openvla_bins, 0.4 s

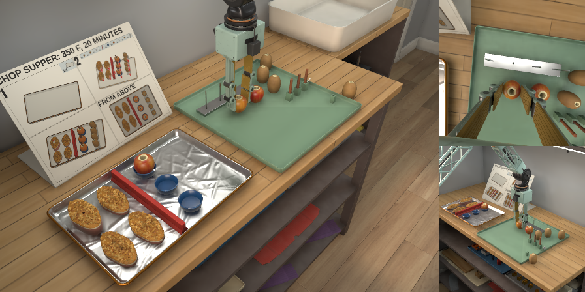R 60 -147 1213, 1 76 65, 70 -47 54, 52. Camera 728, -1 -76 -65

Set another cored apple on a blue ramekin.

102 144 84 128 127 127 67
